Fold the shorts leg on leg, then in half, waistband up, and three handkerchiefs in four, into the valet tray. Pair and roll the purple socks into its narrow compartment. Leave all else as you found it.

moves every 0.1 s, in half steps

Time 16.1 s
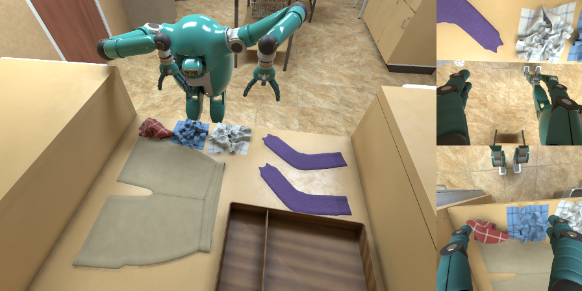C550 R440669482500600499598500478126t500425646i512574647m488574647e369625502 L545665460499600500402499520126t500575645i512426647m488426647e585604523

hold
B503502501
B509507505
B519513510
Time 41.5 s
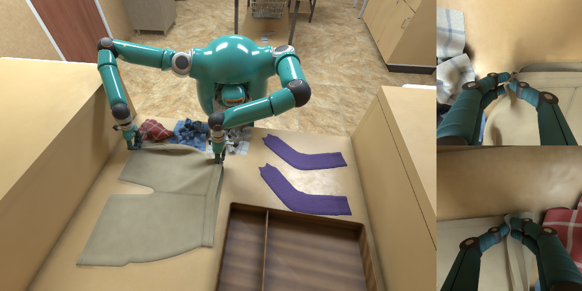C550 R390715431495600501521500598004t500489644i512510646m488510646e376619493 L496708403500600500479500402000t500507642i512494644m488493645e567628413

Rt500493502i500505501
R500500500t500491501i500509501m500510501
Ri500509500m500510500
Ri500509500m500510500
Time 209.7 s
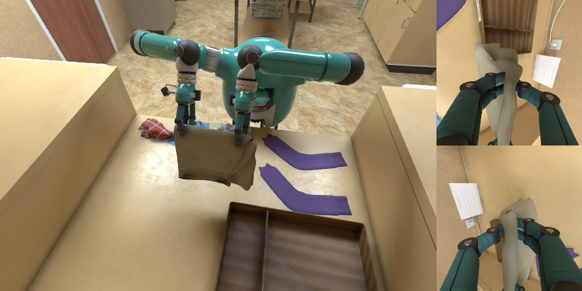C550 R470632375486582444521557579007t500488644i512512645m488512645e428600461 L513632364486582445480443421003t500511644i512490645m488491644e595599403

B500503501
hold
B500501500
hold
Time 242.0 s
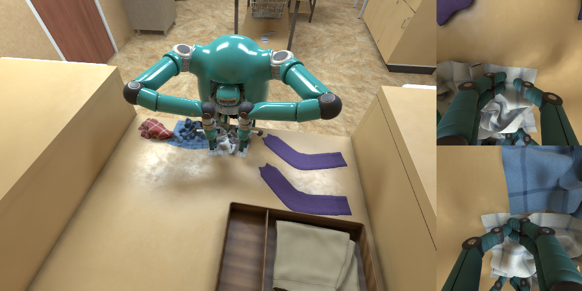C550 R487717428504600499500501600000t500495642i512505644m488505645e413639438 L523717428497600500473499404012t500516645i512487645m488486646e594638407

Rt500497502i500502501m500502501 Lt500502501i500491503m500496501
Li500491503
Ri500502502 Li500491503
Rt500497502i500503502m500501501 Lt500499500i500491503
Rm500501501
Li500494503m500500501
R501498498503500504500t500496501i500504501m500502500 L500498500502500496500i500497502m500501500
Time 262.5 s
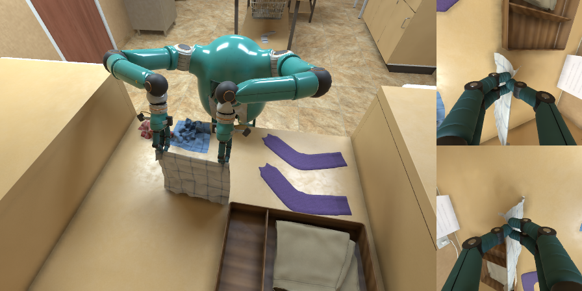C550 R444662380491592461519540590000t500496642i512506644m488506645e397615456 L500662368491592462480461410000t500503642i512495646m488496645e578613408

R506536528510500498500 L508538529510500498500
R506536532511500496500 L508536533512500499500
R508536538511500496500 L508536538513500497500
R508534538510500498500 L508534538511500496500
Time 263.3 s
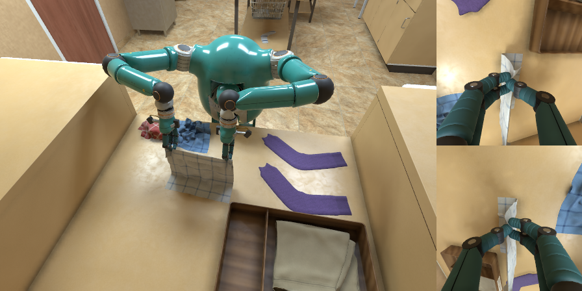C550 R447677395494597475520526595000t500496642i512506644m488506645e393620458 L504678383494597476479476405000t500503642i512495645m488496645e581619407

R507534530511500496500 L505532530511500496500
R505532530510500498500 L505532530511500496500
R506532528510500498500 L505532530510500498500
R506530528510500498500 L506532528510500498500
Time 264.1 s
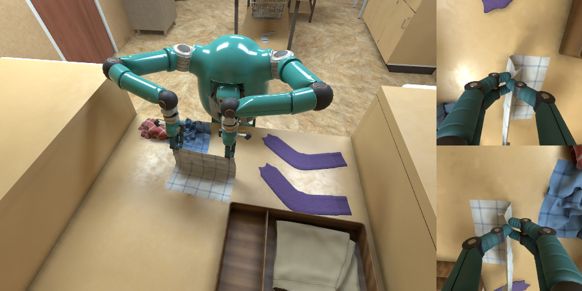C550 R450690408498599488521512597000t500496642i512506644m488506645e392625458 L506691395497599489479489403000t500503642i512495645m488496645e582626405

R502514514504500500500 L502516514
L500506504503500499500
R500500500 L500500500
hold
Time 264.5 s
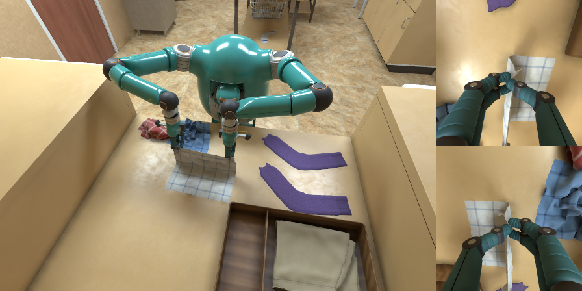C550 R450692409497599490521511597000t500496642i512506644m488506645e391625458 L506692396498600491479491403000t500503642i512495645m488496645e582627405

hold
hold
hold
R501500498
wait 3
R495502484493500501500 L496502482492500503500
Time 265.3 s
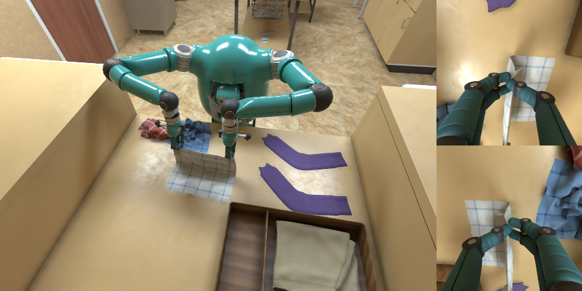C550 R450692408497599490521511597000t500496642i512506644m488506645e392625458 L506692396498600491479491403000t500503642i512495645m488496645e582627405

R489504468483500503500 L489504463482500504500e496494500
R486508457478500504500 L486508453478500504500e491496500
R485512454478500504500 L484510452478500504500e492502498
R486514453478500504500 L487514451478500504500
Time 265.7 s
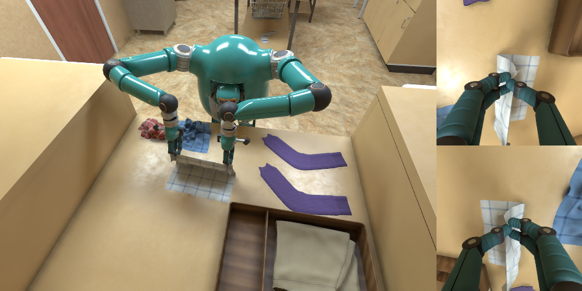C550 R448693400495597476520525595000t500496642i512506644m488506645e391627458 L503693387495597477479476405000t500503642i512495645m488496645e581626405

R486520453478500504500 L488520449478500504500
R487520451477500506500 L488520449477500506500
R486524453479500505500 L487524451479500505500
R487528455480500503500 L488530453480500503500
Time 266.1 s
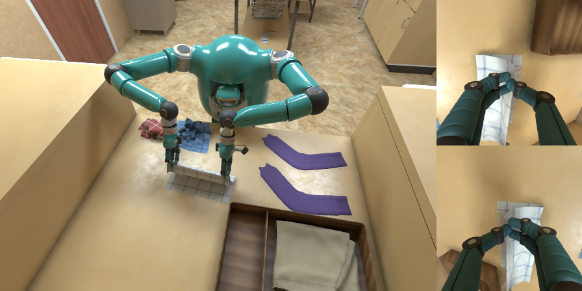C550 R445698389491592461519540590000t500496642i512506644m488506645e391631457 L500698376491592462480461410000t500503642i512495646m488496645e579630404

R489530456480500503500 L489532456480500503500
R489532461482502504500 L491532460482500504500
R492530467483500503500 L493530465485500503500
R495518479490500502500 L497518480490500502500
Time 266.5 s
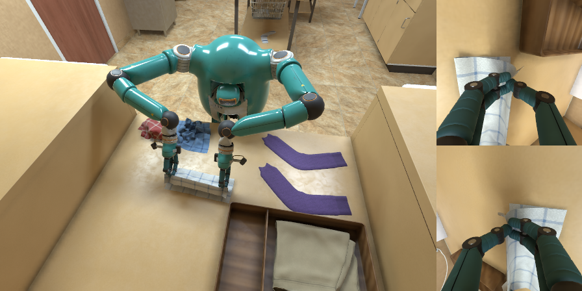C550 R442704380489586449518552584000t500496642i512507644m488506645e392636455 L498705367489586450482449416000t500503642i512495646m488496645e577635403

R496506494
L500500500
hold
R500500500
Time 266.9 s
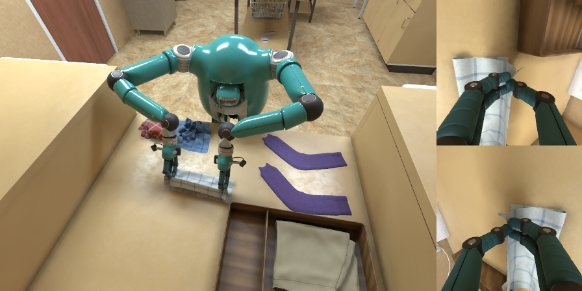C550 R442705379489585448518553583000t500496642i512507644m488506645e392637455 L498705366489585449482448417000t500503642i512495646m488496645e577636403

hold
hold
R501492507 L504492506
R503482517 L505482516
R505474525 L505474525e509476505
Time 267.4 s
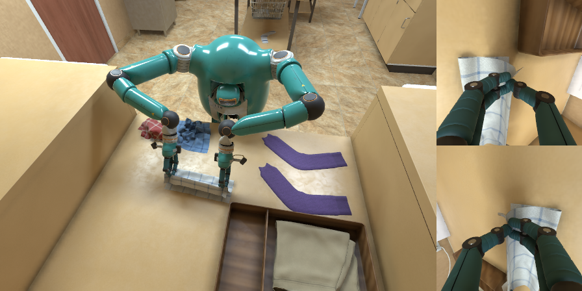C550 R442703381489585448518553583000t500496642i512507644m488506645e391636456 L498704368489585449482448417000t500503642i512495646m488496645e578635403

R505474530 L507472530
R506474532 L507474530
R507480535 L508480533
R509482536 L509482536
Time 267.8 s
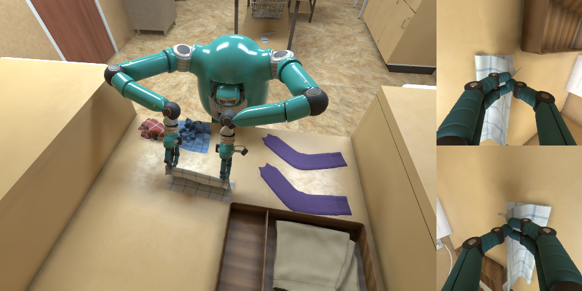C550 R444697389489585448518553583000t500496642i512507644m488506645e390632459 L500698375489585449482448417000t500503642i512495646m488496645e580631404

R507486539e494482512 L507484539
R508490547 L509488545
R510492555 L511490553
R513492558 L511492557e505486503
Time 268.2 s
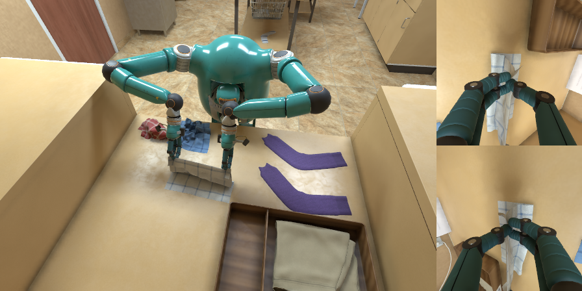C550 R446695399489585448518553583000t500496642i512507644m488506645e388630462 L502695386489585449482448417000t500503642i512495646m488496645e581629405

R513494558 L511494557e501486503
R510496552 L510496550e499490502
R507498544 L510496541
R506500528500500500500 L507500526499500502500
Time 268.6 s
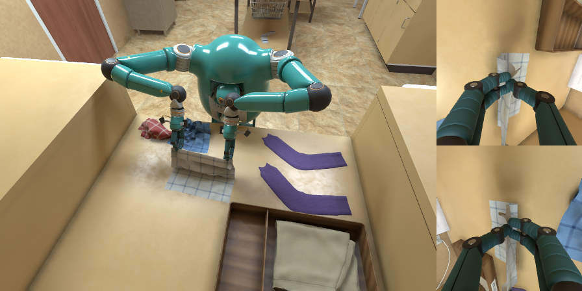C550 R448694410489585448518553583000t500496642i512507644m488506645e386628464 L505694396489585449482447417000t500503642i512495646m488496645e581626405

R502504510497500501500 L502504510
R498516490496500503500 L498516490497498501500
R495528475495500502500 L495528475494500499500
R493536465493500501500 L493538465493500501500
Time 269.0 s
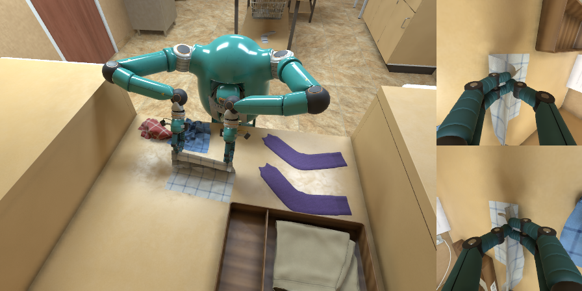C550 R448697408488583446517556581000t500496642i512507644m488506645e387631463 L504697394488584446482445418000t500503642i512495646m488496645e581629405

R490538461493500501500 L492540462493500501500
R492538462493500501500 L494538463493500501500
R492534467493500501500 L494534468494500504500
R493530470493500501500 L495530470494500504500i500516492e495518497
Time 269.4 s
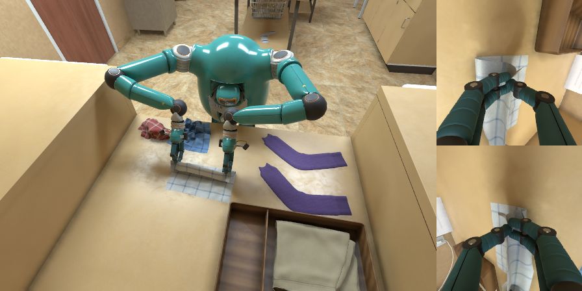C550 R446706399487580441517560578000t500496642i512507644m488506645e387637461 L502706385487581442483441421000t500503642i512495646m488496645e580635404

R494528472493500501500 L494530472493500501500
R493528474493500501500 L493526474493500501500
R494524477493500501500 L495524475493500501500
R497518483 L497518483495500502500
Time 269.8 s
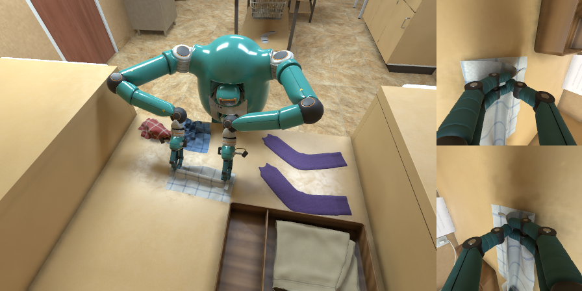C550 R445711394487577437516564575000t500496642i512507644m488506645e388642459 L501712380487577438484437424000t500503642i512495646m488496645e578639403

L499510493
hold
hold
hold
R501486503502500501500 L501486503503500499500
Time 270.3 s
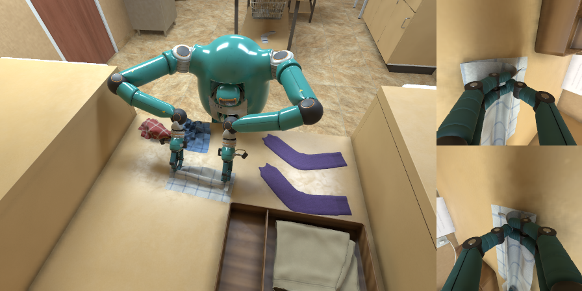C550 R445712393487577437516564575000t500496642i512507644m488506645e388643459 L501712379486577438484436425000t500503642i512495646m488496645e578640403

R501470507504500500500 L504470506505500498500
R501460507507500499500 L503460508507500499500
R501460507508500497500 L502460510507500499500
R501460507508500497500 L503458508508500497500e504464504
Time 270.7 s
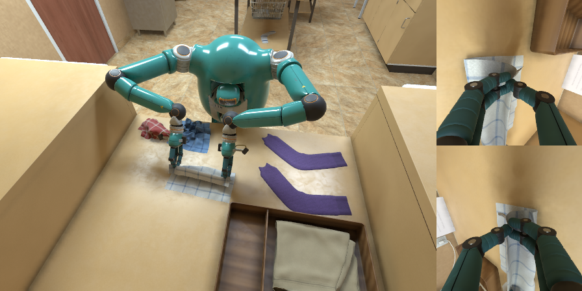C550 R445704395487579441517561578000t500496642i512507644m488506645e388637460 L501705381487580441483440422000t500503642i512495646m488496645e580635403

R501458507508500497500 L501456507510500498500e504462504
R502454505510500498500 L500454504510500498500e506464505
R501452503509500500500 L503454504508500497500
R500442500507500499500 L502444501507500499500
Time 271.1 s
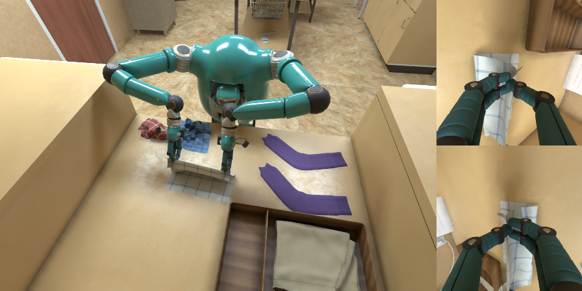C550 R446695396488583446517556581000t500496642i512507644m488506645e388630461 L502695382488583446482445418000t500503642i512495646m488496645e581628405

R499442502508500497500e501460512 L500440500510500498500
R500440500508500497500e504458509 L500438500508500497500
R500444500509500500500 L500442500508500497500
R500456500509500500500 L502458501508498497500
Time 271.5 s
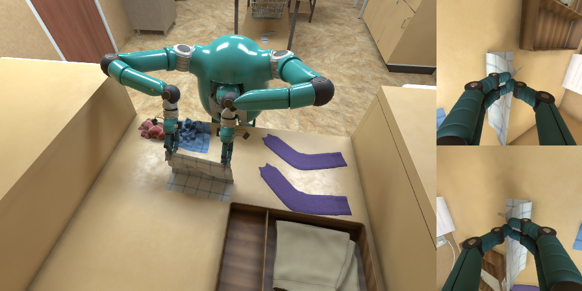C550 R446684396489586450518551584000t500496642i512507644m488506645e388622463 L502684383489586451481450416000t500503642i512495646m488496644e582621406

R501470503508500497500 L501470503507500499500
R503496515508500497500 L503496515507500499500
R506516528507500499500 L506516528507500499500
R507528535 L508528533505500498500
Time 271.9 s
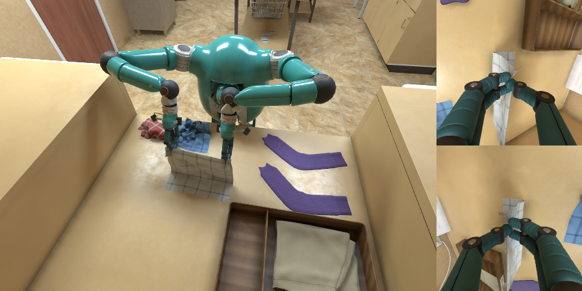C550 R446680399490589456518545587000t500496642i512507644m488506645e389621464 L502681386490589456481455413000t500503642i512495646m488497644e583620407

R506532537503500499500 L508532533503500499500
R506532532 L504534531e498506499
R505534530 L505534530
R505532525 L505532525
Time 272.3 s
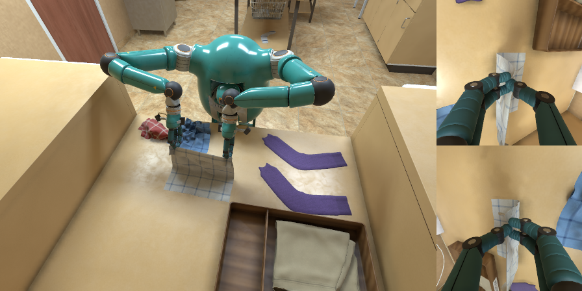C550 R448687406491590456518545588000t500496642i512507644m488506645e387623465 L504687393490590457481456412000t500503642i512495646m488497644e582621406

R505536525 L506536523
R504532522 L506532519
R503530520 L504528518
L501518512
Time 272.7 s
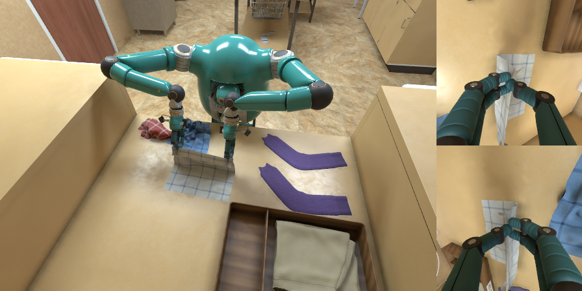C550 R449694411491590457518544588000t500496642i512507644m488506645e387627464 L505694397490590458481456412000t500503642i512495646m488497644e582625405

R501506503
hold
hold
hold
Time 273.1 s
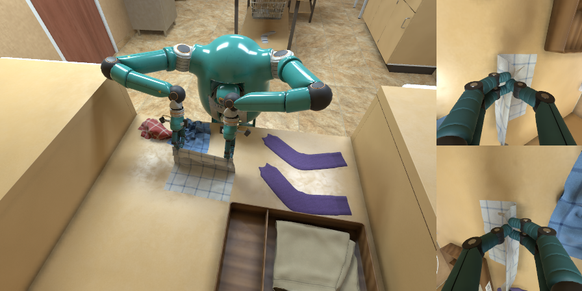C550 R449695412491590457519544588000t500496642i512507644m488506645e387627464 L505695398490590458481456412000t500503642i512495646m488497644e582626405

hold
hold
R496506489497500501500 L498506490497500501500
R494512477493500501500 L497512479495500502500
R493518470490500502500 L496518473493500501500
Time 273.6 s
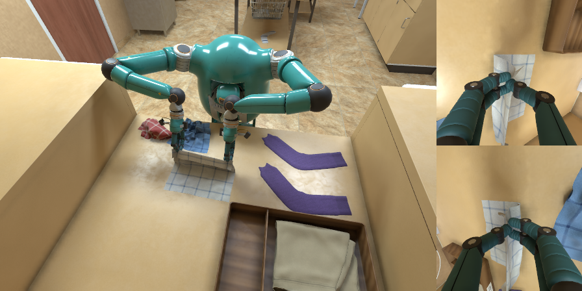C550 R448697408490588454518547586000t500496642i512507644m488506645e387628464 L504697395490589455482454413000t500503642i512495646m488497644e582627405

R492520467490500502500 L494520472490500502500
R492522467490500502500 L494522472490500502500
R490522466490500502500 L492522471489500504500
R490524466490500502500 L492524471490500502500
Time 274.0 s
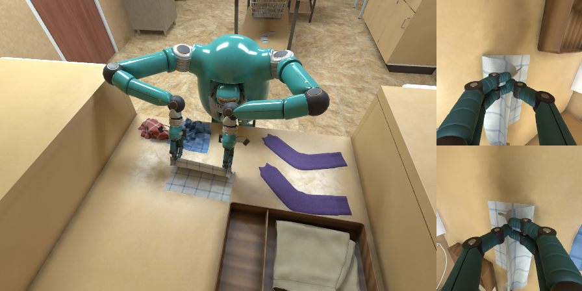C550 R446701401489585448517553583000t500496642i512507644m488506645e387632462 L503702389488585449482448417000t500503642i512495646m488497644e581631404

R490526466492500503500 L493526470490500502500e491514495
R491528464495500502500 L492530467
R491530464 L493532465
R493528465 L494530468
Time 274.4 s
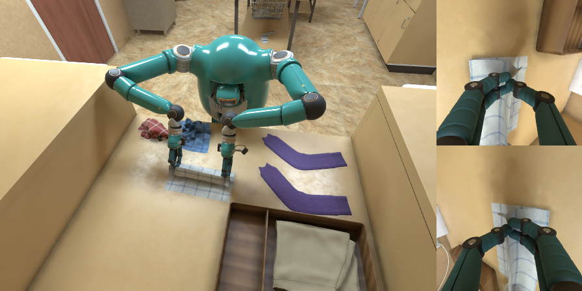C550 R445707393488583445517556581000t500496642i512507644m488506645e388637459 L501708381488583446483445418000t500503642i512495646m488497644e579635403

R491530469 L493528470
R493524474505500498500 L495524475505500498500
R496518478511502496500 L495518479511500496500
R497512480513500496500e512492486 L497514483515500497500
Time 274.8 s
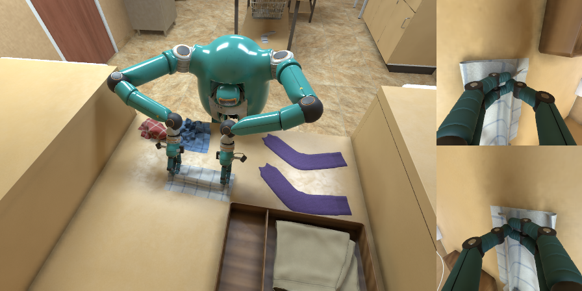C550 R443712388489585449518552583000t500496642i512507644m488506645e390640457 L500712377489586449482448416000t500503642i512495646m488497644e577638403

R497510485515500497500 L498512486517500497500
R497506487515500497500 L497508487515500497500
R498504490515500497500 L497504492514500498500e493494501
R498502495 L498502495
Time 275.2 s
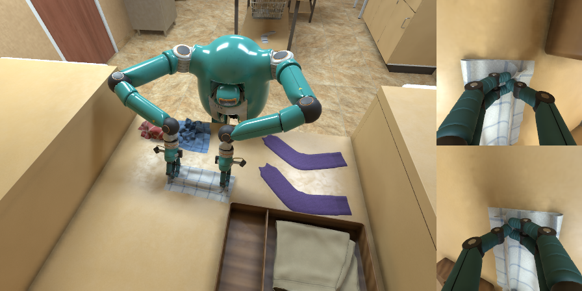C550 R443714385491591460519541589000t500496642i512507644m488506645e392638454 L499714374491591460481459411000t500503642i512495646m488497644e576638403

L501500498503500499500
hold
hold
hold
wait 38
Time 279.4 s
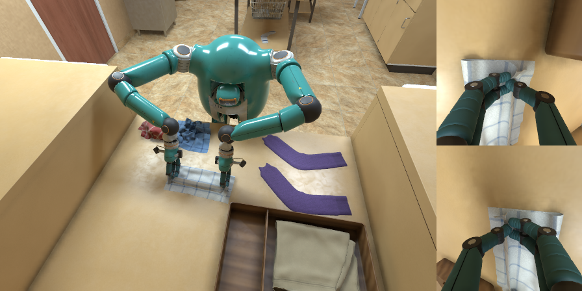C550 R443714386491591460519541589000t500496642i512507644m488506645e393638454 L499715374491592461481460410000t500503642i512495646m488497644e576638403

R502492510 L501492507497500501500
R504486518497500501500 L503484517
R504480522495500502500 L505480521495500502500
R503480524495500502500 L505480521495500502500
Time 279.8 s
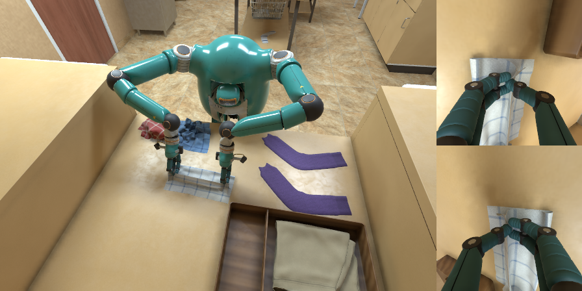C550 R444711389491590457519544588000t500496642i512507644m488506645e391637456 L500711378490590458481457412000t500503642i512495646m488497644e577636403

R504478522495500502500 L504478522495500502500
R504476522493500501500 L505476521495500502500
R504476522493500501500 L505476521493500501500
R505474521495500502500 L503474520493500501500
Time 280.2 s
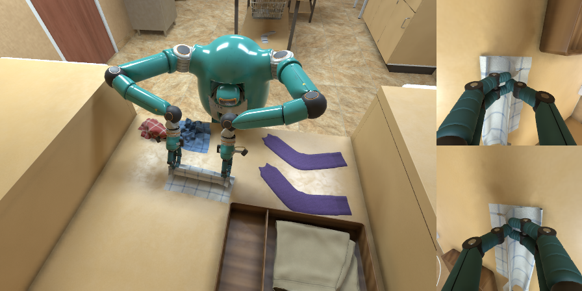C550 R444706393490588453518548586000t500496642i512507644m488506645e389634459 L501707381489588454481453414000t500502642i512495646m488497644e579633404

R503472520496500503500 L503472517
R503470517497500501500 L503470515497500501500
R503466515 L504464513
R503460515 L503458513e504468506
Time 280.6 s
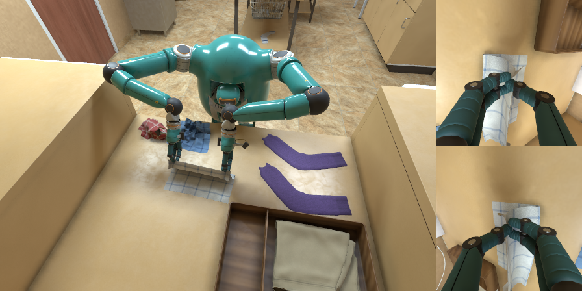C550 R445698397490587451518550585000t500496642i512507644m488506645e388631461 L502699385489587452482451415000t500502642i512495646m488497644e580630404

R503456513 L502456510
R503456513500500500500 L502456510
R503460513 L504462511
R503466513 L503466513
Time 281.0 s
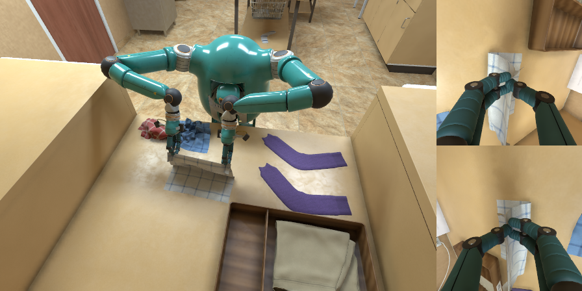C550 R446689400490587451518550585000t500496642i512507644m488506645e387626463 L502690387489587452482451415000t500502642i512495646m488497644e581623406

R503480515 L503480515
R503492520 L504490518
R504506527502500501500 L505504525503498499500
R506516532503500499500 L506516532
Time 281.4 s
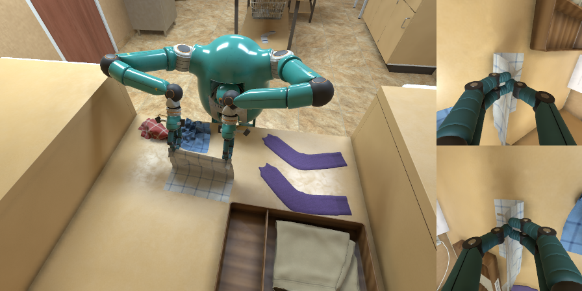C550 R447688404490587451518550585000t500496642i512507644m488506645e387624465 L503688391489587452482451415000t500502642i512495646m488497644e582622406

R507526535 L507526535503500499500
R506530532503500499500 L508530533
R505532525502500501500 L505532525e493510496
R503530513497500501500 L503532513498500499500
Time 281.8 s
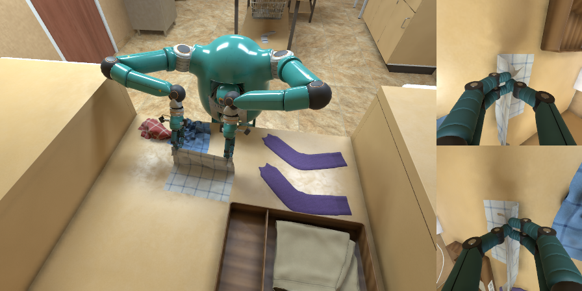C550 R448695411490587452518549585000t500496642i512507644m488506645e386627465 L505695398490588453482452414000t500502642i512495646m488497644e581624405

R498530499490500502500 L499530497490500502500
R496528487482500504500 L498528486482500504500
R494528477478500504500 L496528478478500504500
R494526472478500504500e503526490 L494528472478500504500
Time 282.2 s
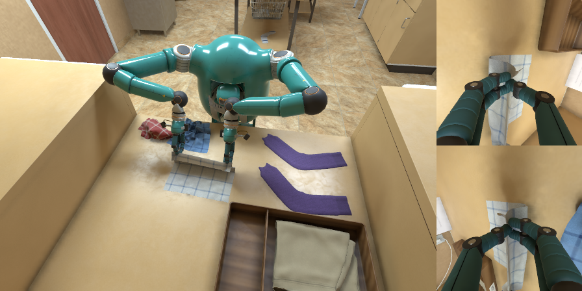C550 R447701408488580442517560578000t500496642i512507644m488506645e386633463 L504701395488581442483441421000t500502642i512495646m488497644e578629404

R494526472479500505500 L494526472479500505500
R496526473482500504500 L495524475482500504500
R495524475486500502500 L497524476486500502500
R494522477488502501500 L496524478490500502500m500510495
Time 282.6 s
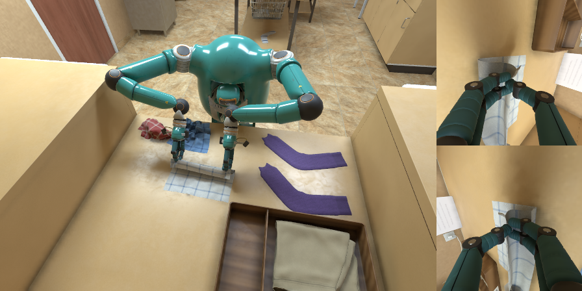C550 R446706402486572432515569571000t500496642i512507644m488506645e387639461 L503706389486573433484432429000t500502642i512495646m488499643e576635403

R495522479492500503500 L496524478492500503500
R495522479492500503500 L497522479492500503500
R495520479492500503500 L497520480492500503500e492512498
R496518482493500501500 L496518482493500501500
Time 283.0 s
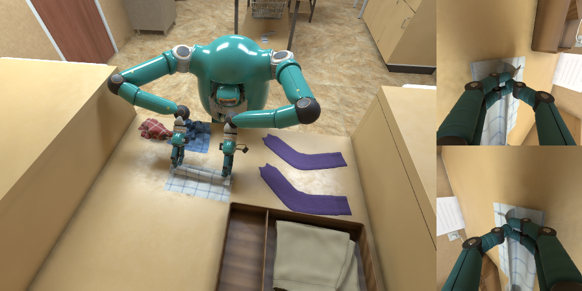C550 R445710398484568429514573567000t500496642i512507644m488506645e388643460 L502710385484569429486428432000t500502642i512495646m488499643e575639403

R498512490496500500500 L496510489496500500500
R499504497
hold
L502500501
hold
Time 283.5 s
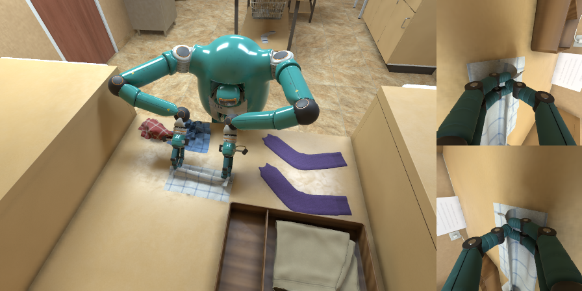C550 R445711396484567427514574566000t500496642i512507644m488506645e388645459 L501712384484568428486426434000t500501642i512495646m488499643e574640403

hold
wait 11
R498500495 L498500495
R496500489t500511495i500490496m500491496 L498500490t500490495i500512494m500507497
R498496490503500499500t500499499i500500499m500500499 L498498490502500501500t500503500i500501498m500496500
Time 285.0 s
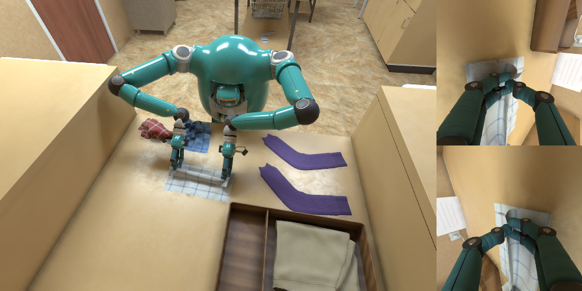C550 R445711395484567428514574566000t500496642i512507645m488506645e388645459 L501712382484568428486427434000t500502642i512495646m488499644e575640403

R499492493505500498500t500491503i500506502m500507502 L500494491504500500500t500509503i500495500m500491502
R498490495507500499500t500485503i500511502m500512502 L501490494508500497500t500518504i500488501m500483503
R499490497510500498500t500488503i500509502m500509502 L499490497511500496500t500515505i500492501m500487504
R501488498510500498500t500492502i500507501m500507501 L498488499510500498500t500512502i500491501m500489502
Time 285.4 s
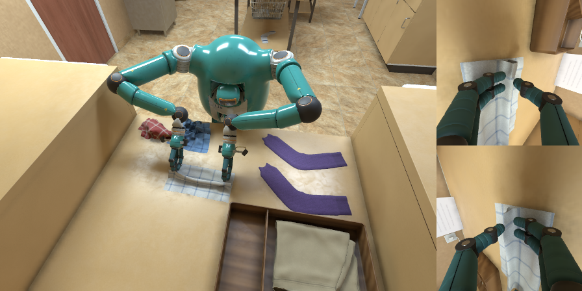C550 R445709394485572432515570570016t500483645i512516647m488516647e388642459 L501710381485572432485431429014t500517646i512485647m488485647e576638403

R500488500510500498500t500496500i500504500m500504500 L498488499510500498500t500504500i500496500m500496500
R500490500511500496500t500498500 L500488500510500498500i500497500m500497500
R500488500511500496500t500498500 L500488500510500498500t500501500i500498500m500498500
R500490500510500498500t500499500 L500490500510500498500t500501500
